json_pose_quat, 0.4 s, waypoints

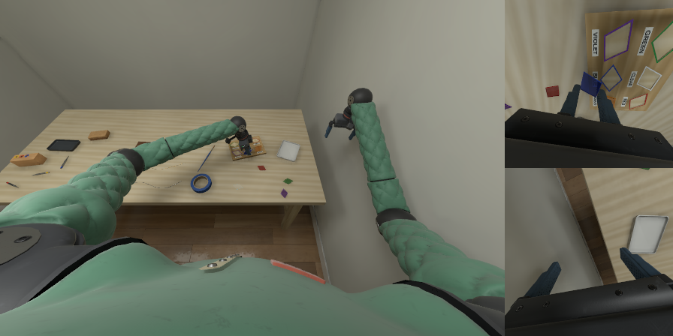R 825 -344 218, 0 0 -100, 0 100 0, 110. L 798 122 61, 4 -26 -97, 99 15 0, 32. Camera 138 10 835, 57 8 -82, 14 -99 0
{"right": {"position": [0.825, -0.344, 0.218], "rotation": [0.001, 0.000, -1.000, 0.001], "gripper": 0.110}, "left": {"position": [0.798, 0.122, 0.061], "rotation": [0.100, 0.648, 0.751, -0.085], "gripper": 0.032}}

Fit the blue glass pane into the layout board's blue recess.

{"left": {"position": [0.831, 0.125, 0.054], "rotation": [0.089, 0.745, 0.654, -0.096], "gripper": 0.030}}
